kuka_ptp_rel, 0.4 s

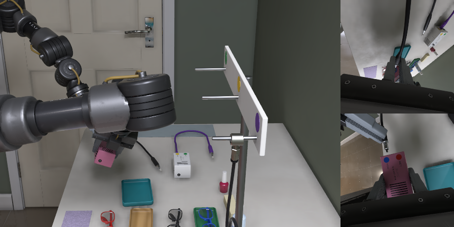R joints 110 52 -117 124 -39 15 -64, 451 -179 118, 2 60 -80, 76 -53 -37, 50. L joints 109 11 -115 107 -27 2 -123, 493 -85 127, 8 -62 -78, 72 -51 48, 11. Torso joints 645. Camera -210 -1195 730, 61 69 -38, 75 -66 0

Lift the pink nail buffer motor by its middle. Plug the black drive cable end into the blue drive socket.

R: GRIP(39.6)
L: PTP_REL {A1 0.75, A2 -3.84, A3 1.25, A4 -4.80, A5 -3.70, A6 7.98, A7 5.95}
L: GRIP(0.2)
